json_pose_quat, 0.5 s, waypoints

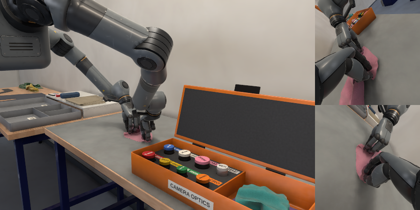R 535 -75 16, 7 1 -100, 42 91 3, 3, tips 17 40 121, 25 59 123, 6 59 122, -13 41 57. L 541 59 18, 0 -2 -100, 11 99 -2, 7, tips 16 -31 125, 24 -55 125, 6 -54 125, -13 -40 67. Camera -160 -885 397, 67 71 -21, 73 -68 0
{"right": {"position": [0.535, -0.075, 0.016], "rotation": [0.031, 0.213, 0.976, 0.011], "gripper": 0.003, "thumb": [0.017, 0.040, 0.121], "index": [0.025, 0.059, 0.123], "middle": [0.006, 0.059, 0.122], "ring": [-0.013, 0.041, 0.057]}, "left": {"position": [0.541, 0.059, 0.018], "rotation": [0.002, 0.054, 0.998, -0.012], "gripper": 0.007, "thumb": [0.016, -0.031, 0.125], "index": [0.024, -0.055, 0.125], "middle": [0.006, -0.054, 0.125], "ring": [-0.013, -0.040, 0.067]}}

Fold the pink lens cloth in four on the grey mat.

{"right": {"position": [0.536, -0.075, 0.015], "rotation": [0.031, 0.217, 0.976, 0.012], "gripper": 0.000, "thumb": [0.018, 0.042, 0.121], "index": [0.025, 0.058, 0.123], "middle": [0.006, 0.056, 0.122], "ring": [-0.013, 0.042, 0.057]}, "left": {"position": [0.541, 0.056, 0.015], "rotation": [0.002, 0.047, 0.999, -0.014], "gripper": 0.000, "thumb": [0.017, -0.045, 0.124], "index": [0.023, -0.049, 0.124], "middle": [0.006, -0.048, 0.125]}}
